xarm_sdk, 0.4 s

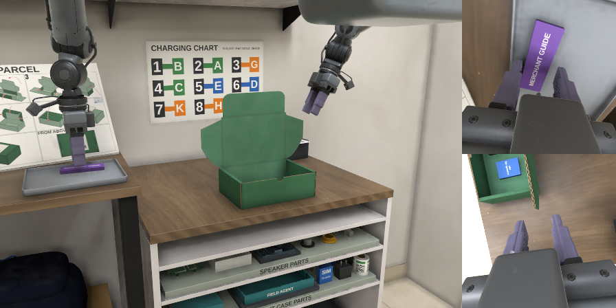R 504 -273 233, 4 47 -88, 99 -11 -1, 35. L 542 449 163, 0 0 -100, -100 8 0, 45. Base. Camera -471 575 414, 84 -47 -25, -49 -87 -1
right.set_servo_cartesian([503.9, -272.7, 232.7, -179.2, -28.3, 83.3])
right.set_gripper_position(316)
left.set_servo_cartesian([542.4, 449.3, 163.3, -179.8, 0.1, -94.3])
left.set_gripper_position(407)
base.move(0.0, 0.0, 0.0)

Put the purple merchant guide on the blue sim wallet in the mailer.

right.set_servo_cartesian([503.8, -272.9, 232.6, -179.2, -28.3, 83.3])
left.set_servo_cartesian([544.0, 448.2, 160.0, -180.0, 0.0, -98.0])
left.set_gripper_position(371)
